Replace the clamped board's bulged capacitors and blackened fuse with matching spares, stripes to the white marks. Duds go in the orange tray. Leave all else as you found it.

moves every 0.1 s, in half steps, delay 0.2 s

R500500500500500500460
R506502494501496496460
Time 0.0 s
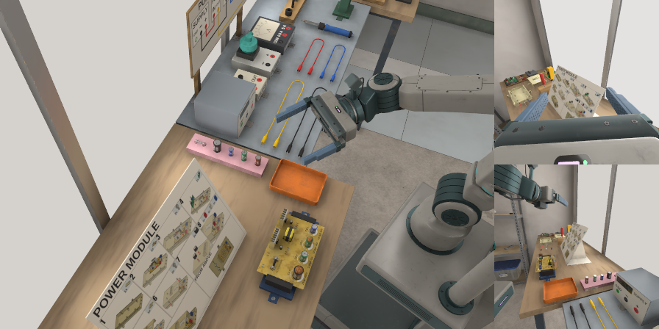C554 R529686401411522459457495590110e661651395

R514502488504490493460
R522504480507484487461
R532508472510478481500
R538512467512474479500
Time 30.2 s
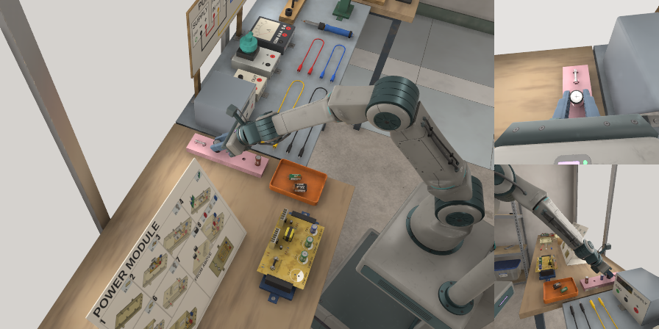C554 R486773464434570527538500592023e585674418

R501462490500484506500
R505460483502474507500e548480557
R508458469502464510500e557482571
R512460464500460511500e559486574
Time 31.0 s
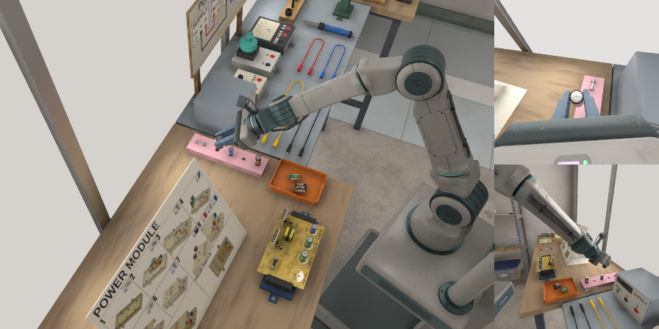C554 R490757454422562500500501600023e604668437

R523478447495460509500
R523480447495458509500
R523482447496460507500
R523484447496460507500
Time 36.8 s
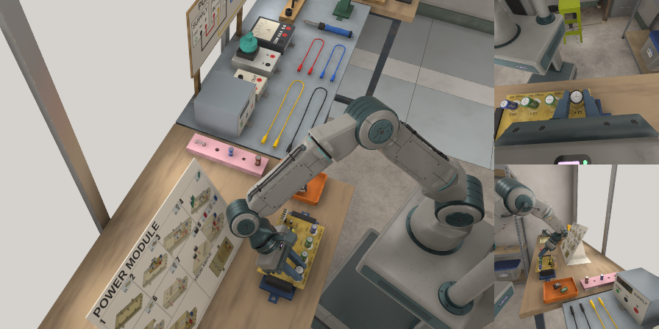C554 R545768360565571473462500408023e574684412

R504514499
R506518500
R507518498
R507520498
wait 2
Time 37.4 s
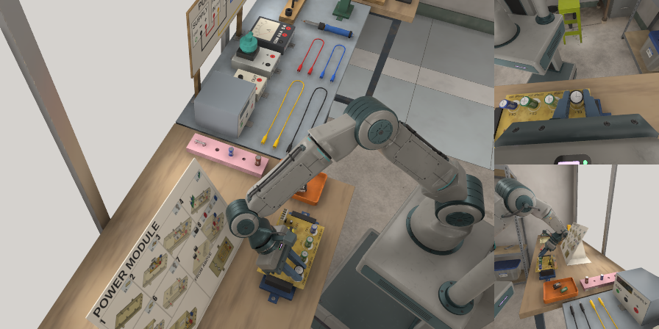C554 R544768360565571473462500408023e574684412

R506516500
R506510500
R503504500
R501498501
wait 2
R503496500500500500510
R503496500500500500509e499502507
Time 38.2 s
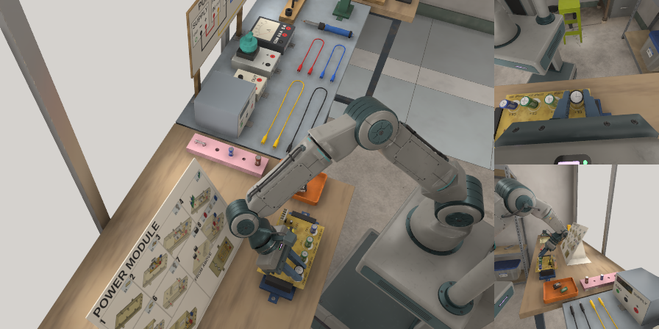C554 R544768360565571473462500408023e574684412

R500498500e499502507
hold
hold
hold
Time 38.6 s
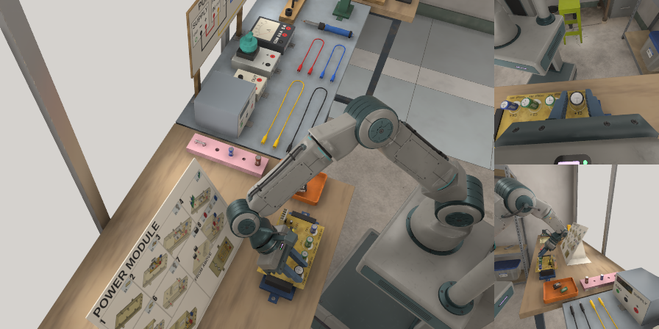C554 R544768360565571473462500408032e574684413

hold
R494482503
R490466504500502500500
R489466503501512501500
R492476500501522504500
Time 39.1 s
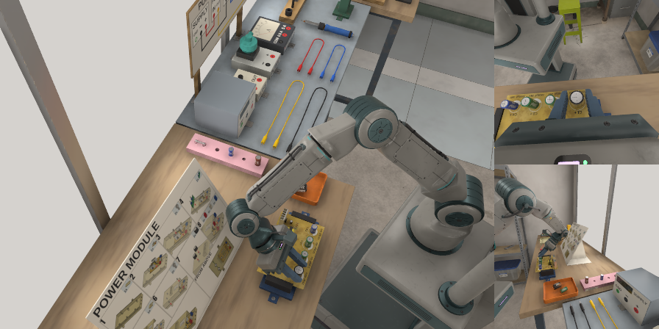C554 R544766360565571473462500408032e575683413

R492484500503530506500
R492488500504536507500
R492492500504540507500
R490492502504540507500
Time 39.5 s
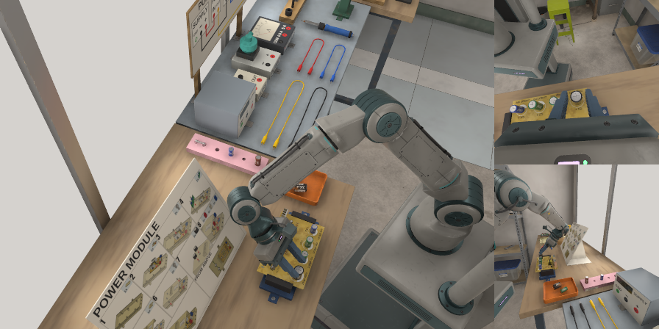C554 R542761360558573464447500415032e580678415

R489492503504540504500
R487492504504540504500
R487494507504540504500
R489494509504540504500
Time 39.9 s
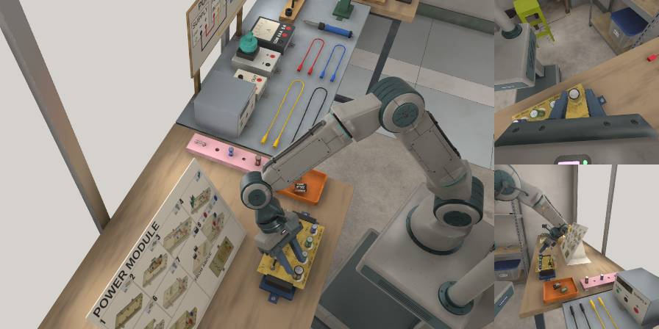C554 R539759361542577452425501434032e588671417

R489496509506540503500
R487496510504540501500
R487496510504540501500
R486498514503540503484
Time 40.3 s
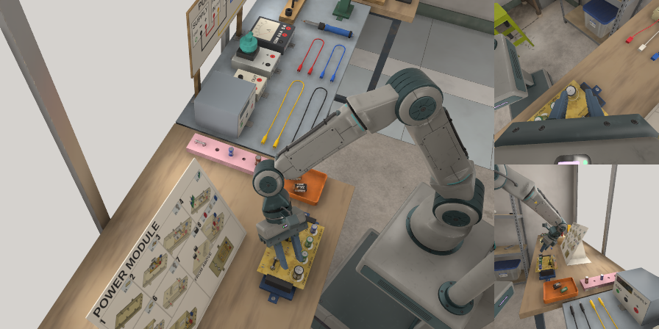C554 R537758362525580445409501459032e595666417

R486500514503540503500
R485504516503540500500
R485506516503538500500
R485508516503538500500
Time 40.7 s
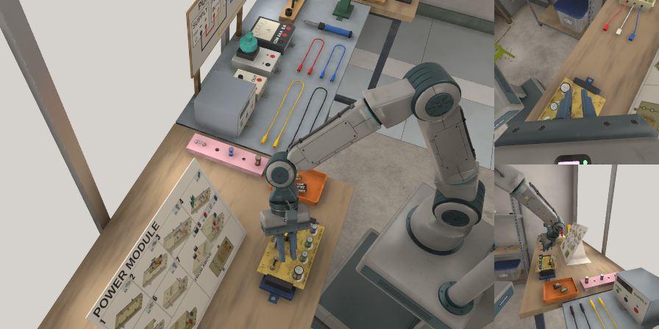C554 R534758365508581442401500487016e602662416

R485514516501540501500
R485520513501540501500
R487522507501538501500
R490520502501532499500
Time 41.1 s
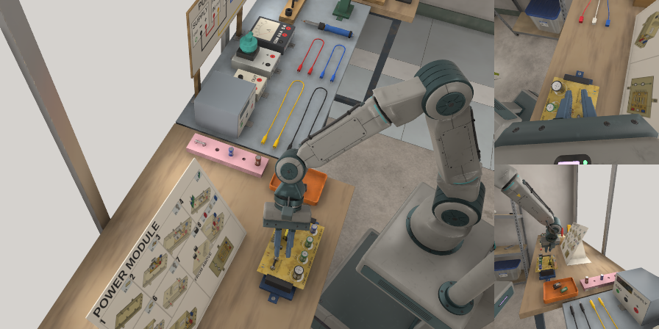C554 R531760369491582443401500515016e606660415

R493516499501524499500
R494512500501516501500
R499506499501510501500
hold
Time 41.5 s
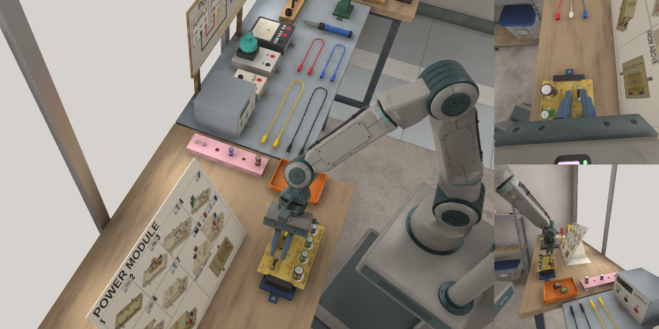C554 R529764369480582447407500536016e607659414

hold
hold
R496510493
R491520486499498501500
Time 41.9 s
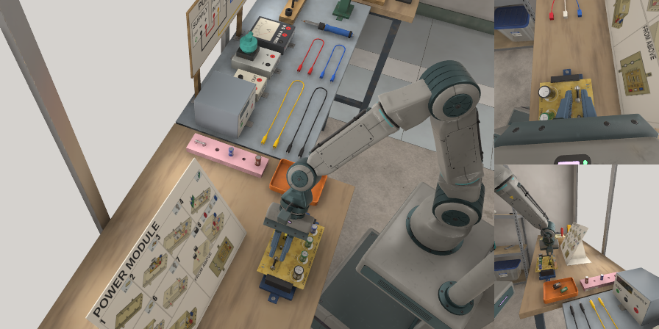C554 R529765369478583448408500538016e607659413

R491526486
R496522493
R500516497
R500512500
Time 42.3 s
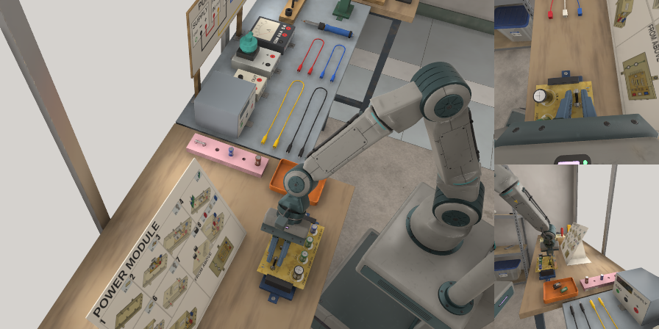C554 R527769367478582447407499538016e603661414

R500508500
hold
hold
R500498500500500500484
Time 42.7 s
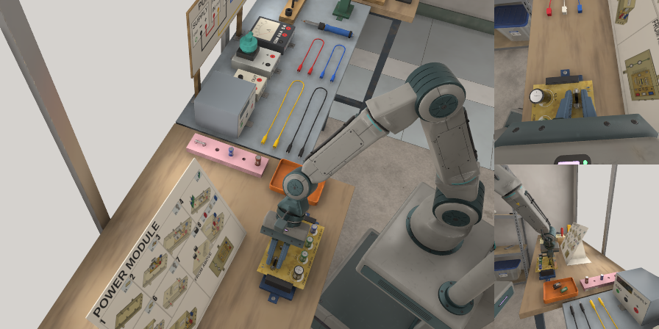C554 R527771367478582447407499538016e601662415

hold
hold
hold
hold
hold
